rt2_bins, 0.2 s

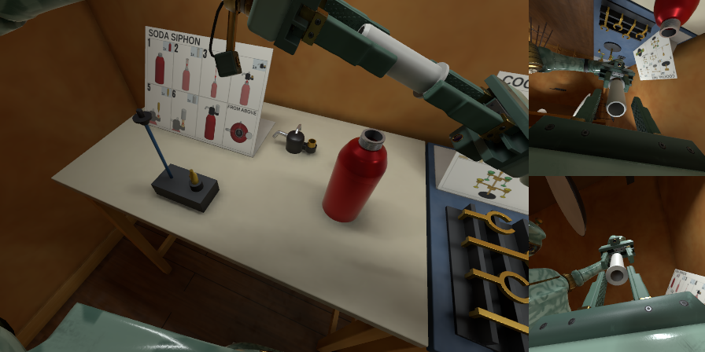R 399 -103 1271, 0 92 38, 100 0 -1, 36. L 400 -33 1300, 0 -93 -38, 100 0 -1, 54. Base. Camera 131 18 1397, 62 15 -77, 24 -97 0

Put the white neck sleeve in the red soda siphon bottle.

0 128 125 127 128 128 128 201 128 130 128 128 128 128 129 128 128 128
